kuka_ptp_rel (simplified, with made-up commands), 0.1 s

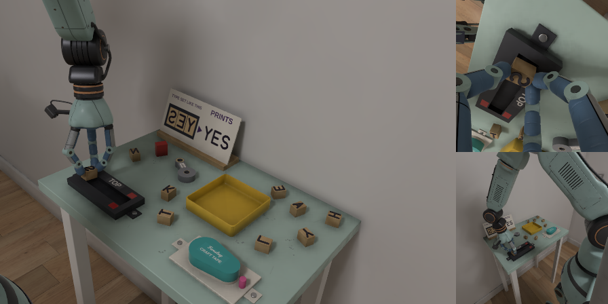R joints -23 31 112 -12 43 40, 361 140 41, -17 -16 -97, 98 -14 -14, 18, tips 0 -34 147, 7 5 147, -7 5 147. Torso joints 272. Base. Camera -147 -479 550, 75 42 -52, 53 -85 7

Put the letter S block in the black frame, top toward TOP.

PTP_REL {A1 -0.83, A2 -0.80, A3 1.99, A4 -2.38, A5 -2.75, A6 3.18}
GRIP(3.3)
